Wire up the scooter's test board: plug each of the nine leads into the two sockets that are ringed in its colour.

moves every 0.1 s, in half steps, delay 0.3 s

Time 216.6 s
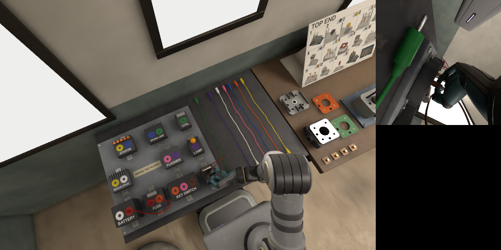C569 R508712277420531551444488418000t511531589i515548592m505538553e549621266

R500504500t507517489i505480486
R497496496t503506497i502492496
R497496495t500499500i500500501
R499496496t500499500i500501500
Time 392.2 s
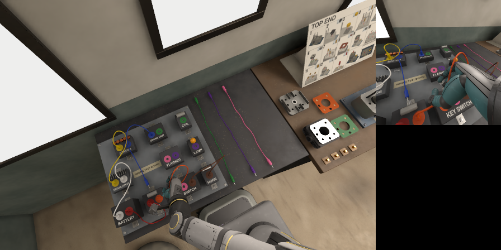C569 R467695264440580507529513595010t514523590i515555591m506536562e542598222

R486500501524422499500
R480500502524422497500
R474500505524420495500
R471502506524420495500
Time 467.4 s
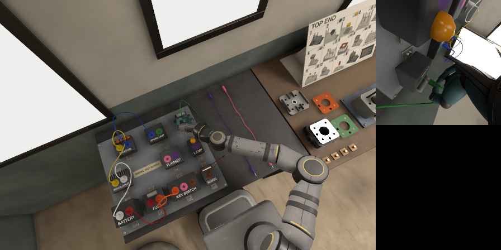C569 R480705339474533591403496474002t515528590i516548592m506538554e587669273

hold
Re496492503
hold
Rt501505498i500495497
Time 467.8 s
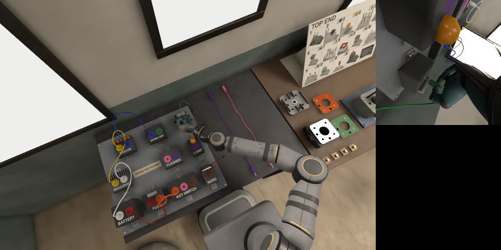C569 R480705339474533591403496474002t515528590i516548592m506538554e586669273

Rt501504499i500496498m500500499
hold
Rm499500500
Rm500500501
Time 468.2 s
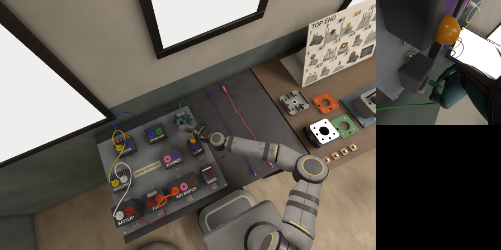C569 R480706339474533591403496474002t515528590i515548592m506538554e586668273

hold
R502502502t501508496i501493496
R504504501t502512494i502489494e500498500
R507506503t502513493i502488493e500498500
R507512503t503515492i503486491m500500499e500498500
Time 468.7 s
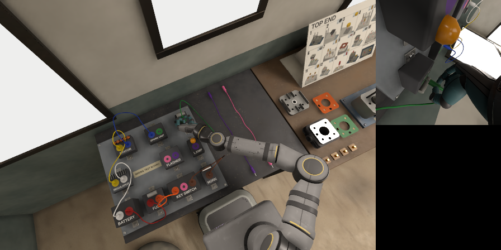C569 R480706339474533591403496474002t515528591i515548592m505538554e586667273

R507516503t503517490i502483488e498506500
R504520501t503519489i503481486e498508500
R502520502t503521486i505480484e498506500
R502524502t504523485i506478482e498508500
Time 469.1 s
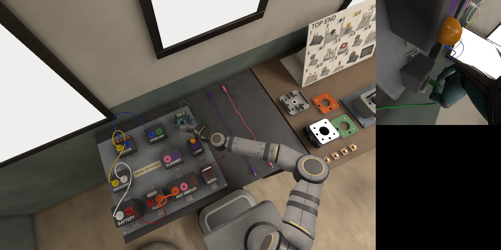C569 R481706339474533591403496474001t516529590i516548592m506538554e586667273

R503526504t505523484i506477481e496512501
R502528502e496512501
R502526502t505523483e496512501
Re498508500
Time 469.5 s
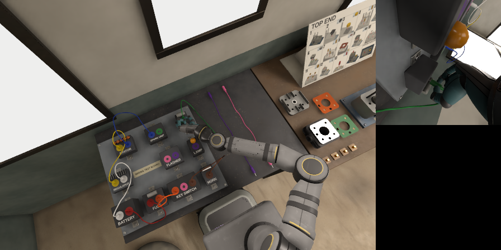C569 R481708339474533591403495474000t514530590i515548592m506538553e586667273

hold
hold
hold
R503516504
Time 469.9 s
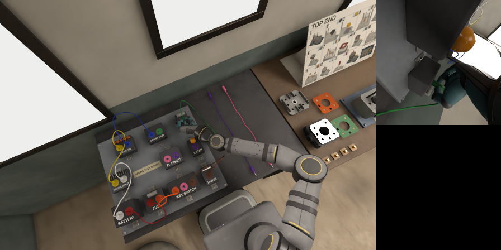C569 R481709339474533591403495474000t512531589i515548592m506538553e585668274

R503514504t505518489i504480486
R498506500t502506497i502492496
R496498499t500499500i500499500
R494496499t501498500i500501500
R496496499t501498500i499502500
R497494496t501498500
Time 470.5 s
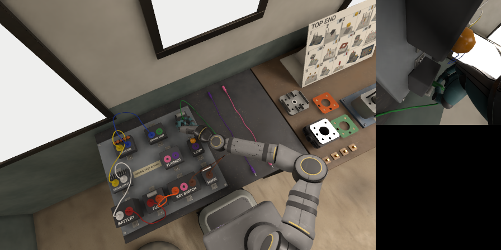C569 R481710339474533591403495475000t511531590i516549593m506538553e585667274

R500490492t501495500i499506499m500500501
R503480485498500500500t502495500i499505499m500499505
R506470478494500499500t503496500m500499506
R508452470485500495500t502499501i500501500m500499506
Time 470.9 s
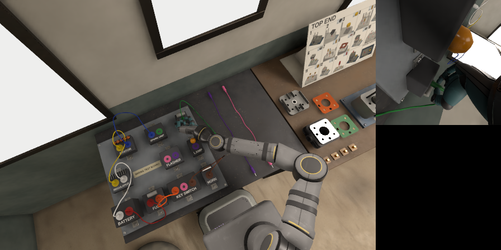C569 R480709338474533591403496474004t511527590i515551593m506538553e585666274

R512442467474498493500m500500505
R514438469463496487500
R519444474451496481500
R527464480442492477500
